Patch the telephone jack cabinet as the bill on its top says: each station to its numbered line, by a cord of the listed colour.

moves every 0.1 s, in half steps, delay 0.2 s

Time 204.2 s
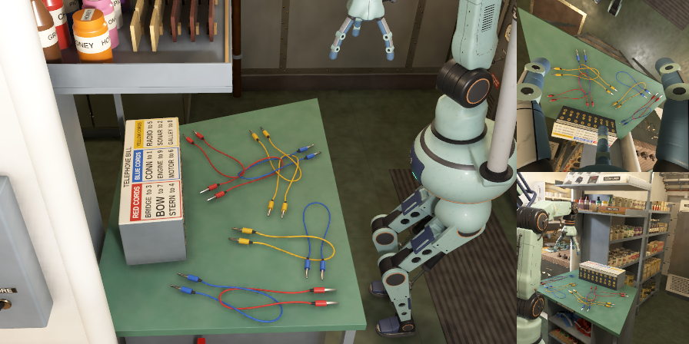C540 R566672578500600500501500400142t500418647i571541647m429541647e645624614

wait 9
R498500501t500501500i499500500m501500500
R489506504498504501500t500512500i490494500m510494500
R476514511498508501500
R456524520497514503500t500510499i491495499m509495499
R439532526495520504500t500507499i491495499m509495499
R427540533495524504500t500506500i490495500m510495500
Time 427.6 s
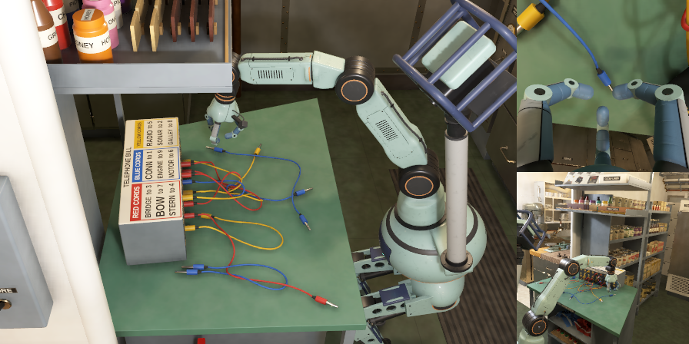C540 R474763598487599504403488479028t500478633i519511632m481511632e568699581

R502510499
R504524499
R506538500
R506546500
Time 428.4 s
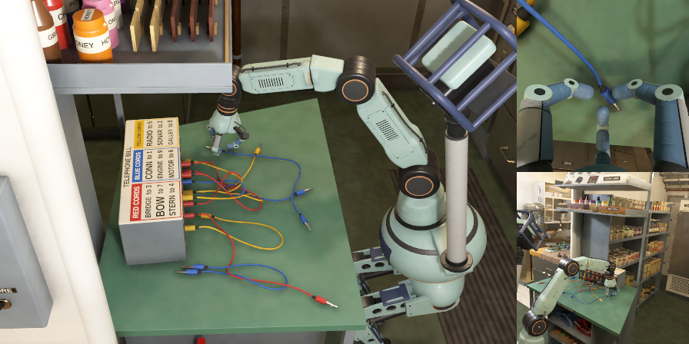C540 R475774598487599504403488479028t500478633i519511632m481511632e568699581

hold
R498504501t500499501
hold
Rt500499502
Rt500503501i496497500m504498500
hold
Rt500503501i496497500m504498500
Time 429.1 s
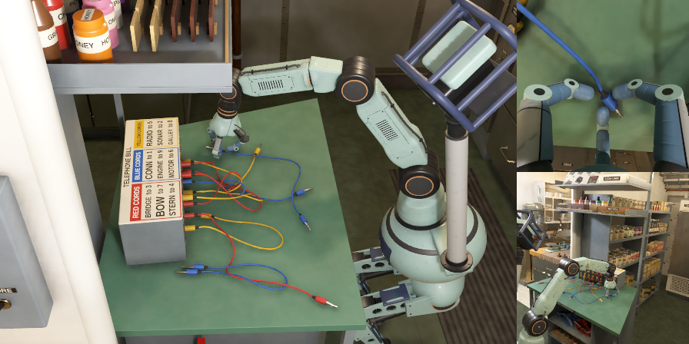C540 R475775598487599504403488479028t500479631i519511632m481511632e568699581

R500504500t500503501i496498500m504498500
Ri500501500m501500500
Rt500502501i501501500m499500500
R497504499t500503501
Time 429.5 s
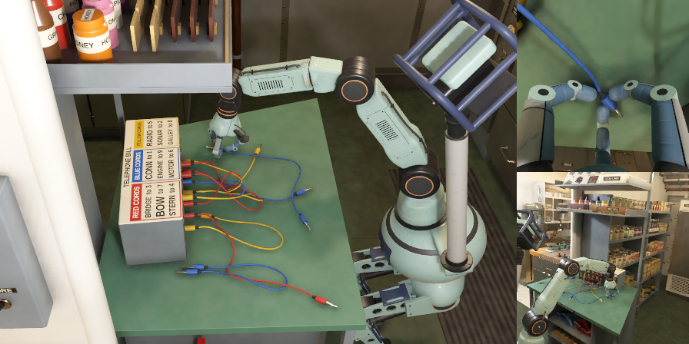C540 R475775598487599504403488479019t500483631i515508633m484509633e568699581

Rt500503501
Rt500503501
Rt500498501m501500500
Rt500502499i493496496m507496496
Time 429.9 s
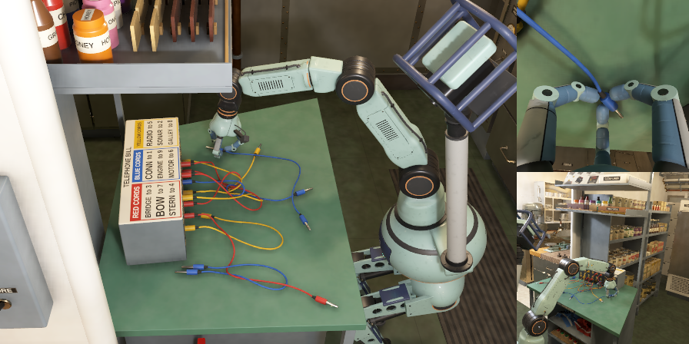C540 R475776598487599504403488479018t500487631i516509632m484509633e568699581

Rt500506496i487492491m514493491
Rt500511493i483490487m517491487
Ri483490488m515493489
Rt500509494
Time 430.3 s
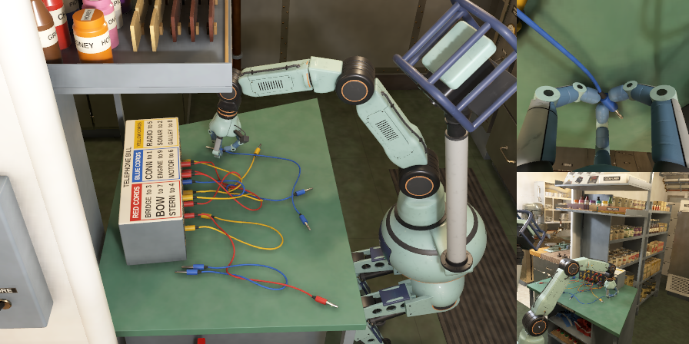C540 R475776598487599504403488479012t500489630i514508631m487506631e568699581

Rt500507496i486490490m511499493
Rt500505498i489491493m508501496
Rm509501496
hold
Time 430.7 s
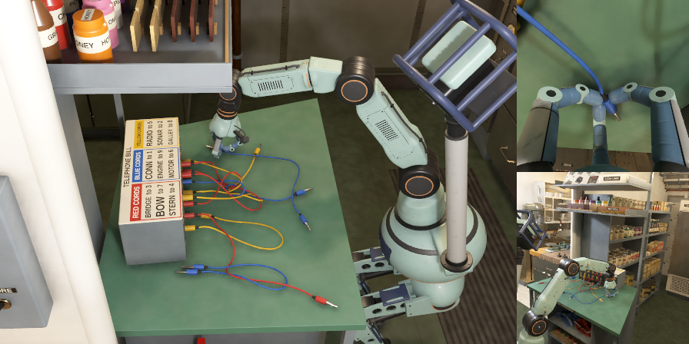C540 R475776598487599504403488479007t500492629i512510631m490500628e568699581

Rt500506497i488490492
hold
hold
R499486498500498500500
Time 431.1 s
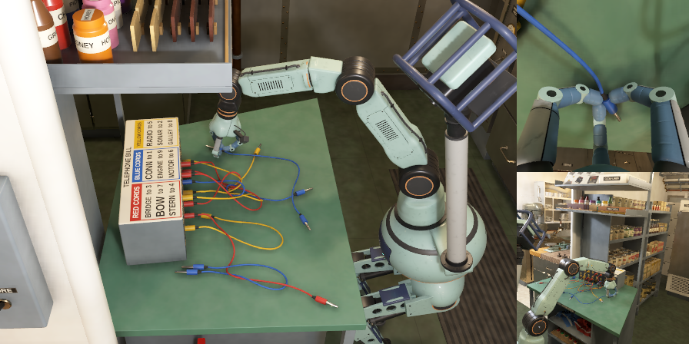C540 R475776598487599504403488479007t500492630i513510632m490500629e568699581

R499470496497494503500
R495456487491482510500t500506496i487489491m510500494
R493452479484470514500
R488464472473456518500
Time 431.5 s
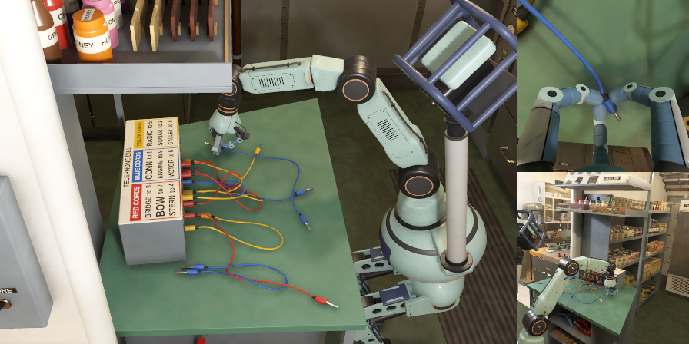C540 R474772597485599502404486476007t500492630i513510632m490500629e569698581

R484486467467448520500
R478510468468452518500t500508495i486488489m512499493
R473524472472462512500t500509494i484488487m513498491
R465522481481478507500t500510493i482487486m515497490
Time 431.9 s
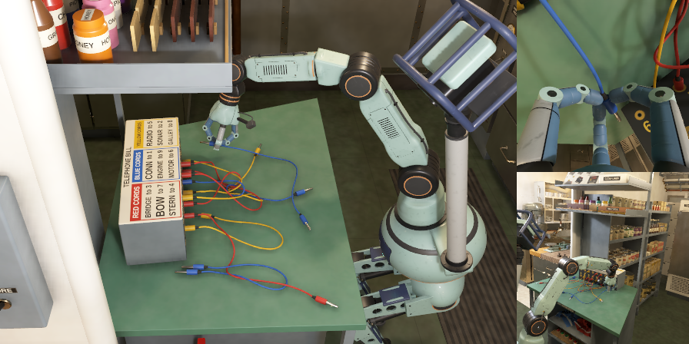C540 R471766590476594475420466451007t500492630i512510632m490500629e571697583

R464518488491490503500t500509494i484487487m513498491
R471512491496496501500t500506497i487489491m510500495
R482506496
R491502499
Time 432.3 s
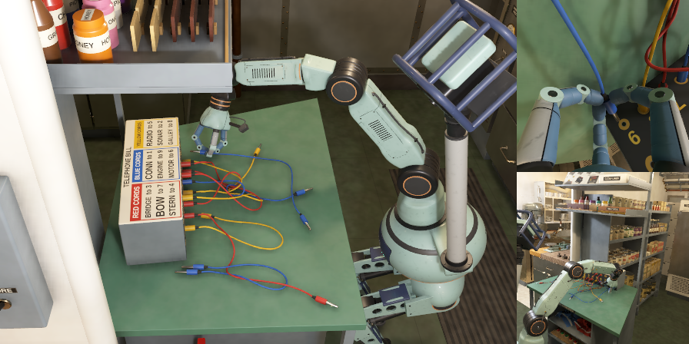C540 R464770585477589461429457444006t500492630i512511632m490500629e563703586

Rt500507495i487488490
hold
hold
R494506500498498507500
R487508498498496513500
